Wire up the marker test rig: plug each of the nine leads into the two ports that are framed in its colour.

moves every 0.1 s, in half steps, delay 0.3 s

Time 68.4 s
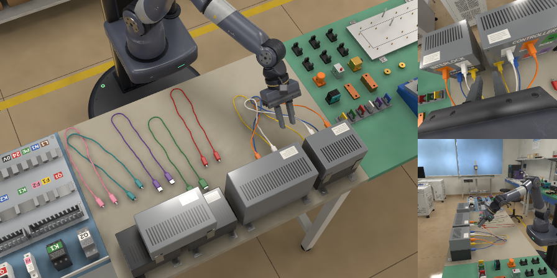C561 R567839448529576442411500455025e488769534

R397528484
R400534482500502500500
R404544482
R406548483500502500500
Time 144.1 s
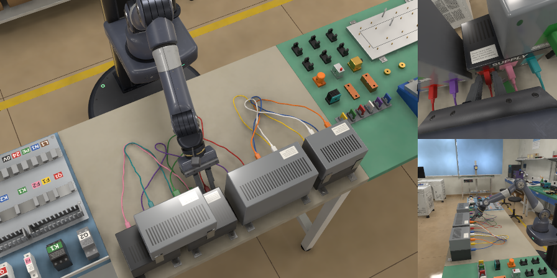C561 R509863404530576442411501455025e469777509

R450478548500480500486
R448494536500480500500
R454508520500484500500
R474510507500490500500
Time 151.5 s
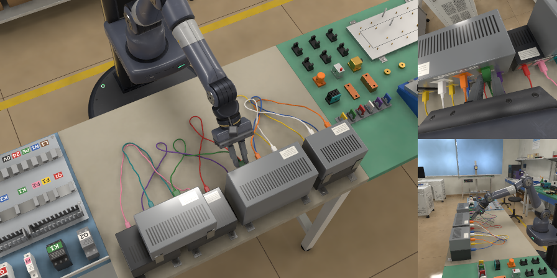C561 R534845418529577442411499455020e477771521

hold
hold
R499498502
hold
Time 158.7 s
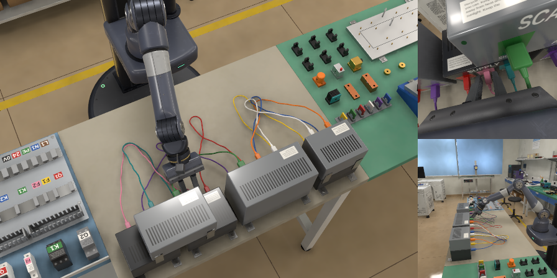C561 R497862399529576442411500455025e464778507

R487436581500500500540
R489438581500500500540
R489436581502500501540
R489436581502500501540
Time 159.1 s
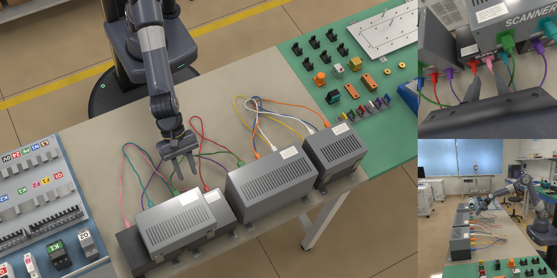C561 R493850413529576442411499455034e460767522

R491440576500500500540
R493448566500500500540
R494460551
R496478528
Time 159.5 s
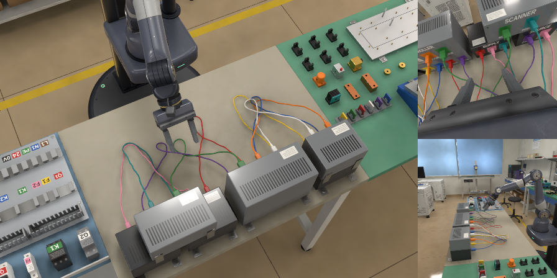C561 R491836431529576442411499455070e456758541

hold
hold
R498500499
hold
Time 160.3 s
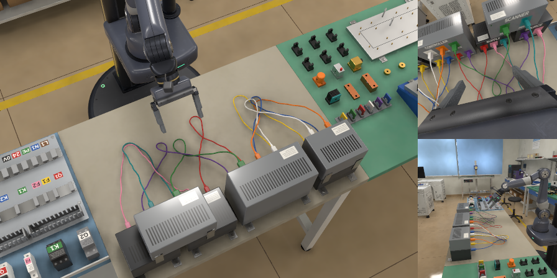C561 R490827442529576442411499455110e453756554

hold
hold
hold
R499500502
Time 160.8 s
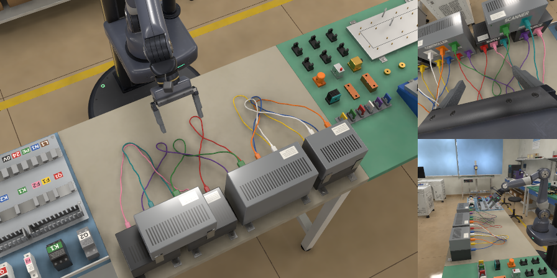C561 R490827442529576442411499455110e453756554

done
